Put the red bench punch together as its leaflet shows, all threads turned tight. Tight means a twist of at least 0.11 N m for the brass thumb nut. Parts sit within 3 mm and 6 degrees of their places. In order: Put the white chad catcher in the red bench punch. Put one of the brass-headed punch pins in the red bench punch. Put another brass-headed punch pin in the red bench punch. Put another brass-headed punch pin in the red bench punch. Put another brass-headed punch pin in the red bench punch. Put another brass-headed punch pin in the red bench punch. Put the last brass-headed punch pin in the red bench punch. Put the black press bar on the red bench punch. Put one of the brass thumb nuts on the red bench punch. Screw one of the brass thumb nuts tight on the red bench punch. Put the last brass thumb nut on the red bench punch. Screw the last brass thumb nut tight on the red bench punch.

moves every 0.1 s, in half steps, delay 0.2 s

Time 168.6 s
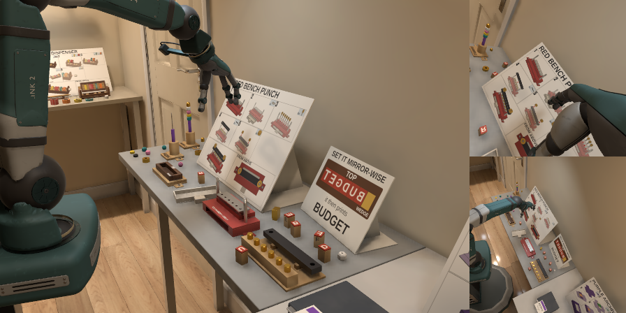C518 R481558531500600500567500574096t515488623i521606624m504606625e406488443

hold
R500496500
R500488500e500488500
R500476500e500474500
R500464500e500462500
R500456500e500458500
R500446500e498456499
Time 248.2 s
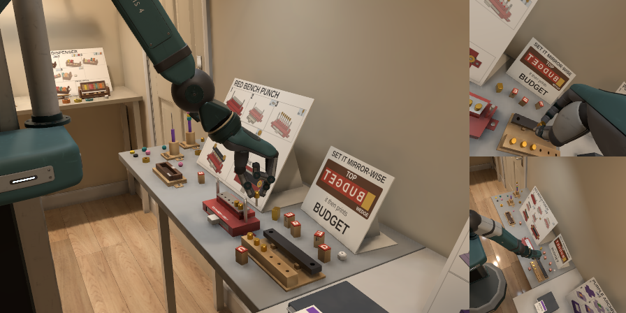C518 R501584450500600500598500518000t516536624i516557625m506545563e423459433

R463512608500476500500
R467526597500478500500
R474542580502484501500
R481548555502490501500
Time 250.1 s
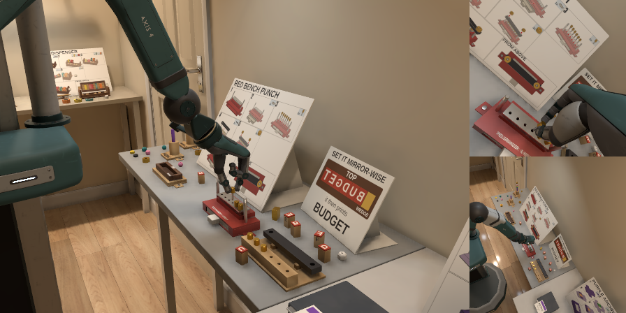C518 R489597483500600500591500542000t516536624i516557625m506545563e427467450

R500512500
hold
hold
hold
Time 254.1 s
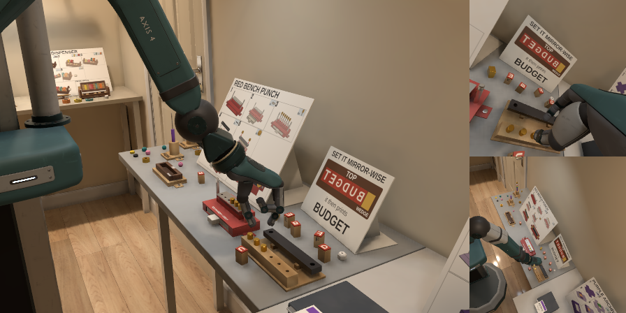C518 R504598439500600500600500508010t515529624i515565626m507544575e433468429

hold
R499502498
R499500498500500500500
hold
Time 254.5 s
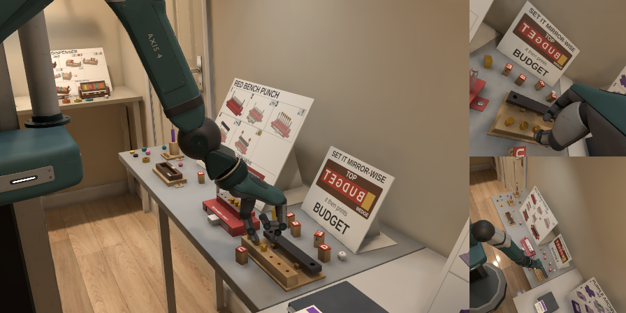C518 R504604437500600500600500507010t515529624i515565626m507544575e437472428

hold
R500508500
R500518500
R500522500
R500516500
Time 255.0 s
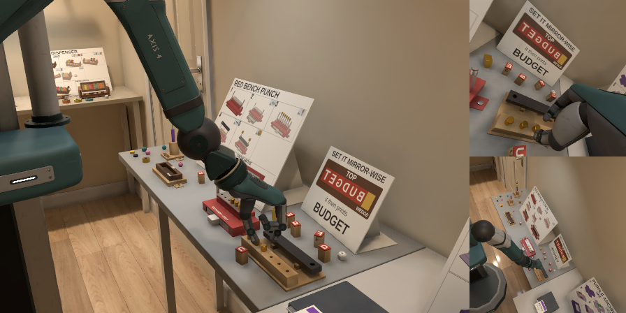C518 R504604437500600500600500507010t515529624i515565626m507544575e437472428

R498508499
hold
R500500500
Rt500505500i501494500
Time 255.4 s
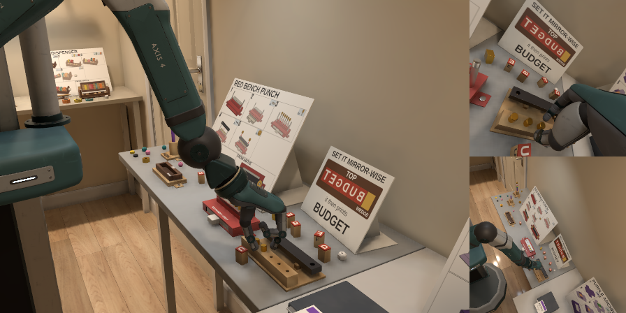C518 R504608437500600500600500507010t515529624i515565626m507544575e439475428

hold
Ri501494500
Rt500504500i501494500
Rt499504500i500494500
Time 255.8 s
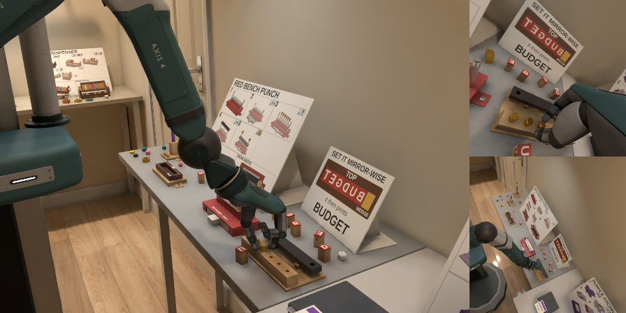C518 R504608437500600500600500507004t516533624i516560626m507544575e439475428

Rt500500499i500498499
Rt500504498i500495497m500500499
Rt501509497i502492496m500500497
Rt501511497i502490497
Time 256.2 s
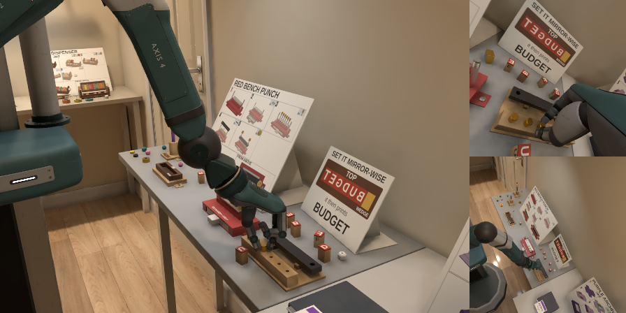C518 R504608437500600500600500507002t515533624i516557626m507544575e439475428

Rm500500497
Rm500500497
Rm500500497
Rm500500497
